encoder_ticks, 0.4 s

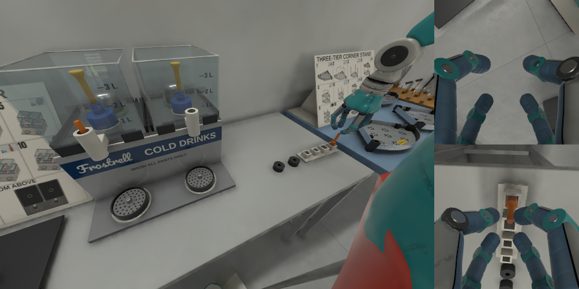R joints 27 108 -86 102 105 -26 -129, 205 -638 837, 7 -2 -100, -53 85 -5, 23, tips 0 -18 123, 18 0 123, 0 18 123, -19 0 123. L joints 93 105 -122 135 -99 56 -44, 271 429 943, 1 0 -100, 0 -100 0, 45, tips 0 30 123, 29 0 123, 0 -29 123, -29 0 123. Torso joints 503. Base. Head -38 40. Camera 143 -52 1106, 60 -47 -64, -62 -79 0
2351,3279,1073,3208,3239,1751,582,23,0,-18,123,18,0,123,0,18,123,-19,0,123,3108,3241,660,3582,917,2689,1544,45,0,30,123,29,0,123,0,-29,123,-29,0,123,503,0,0,2048,1615,2502

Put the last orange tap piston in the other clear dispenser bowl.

2338,3242,1065,3193,3193,1776,629,24,0,-19,122,18,0,123,0,18,123,-19,0,123,3108,3242,659,3582,917,2688,1543,46,0,30,123,30,0,123,0,-30,123,-30,0,123,503,0,0,2048,1615,2503
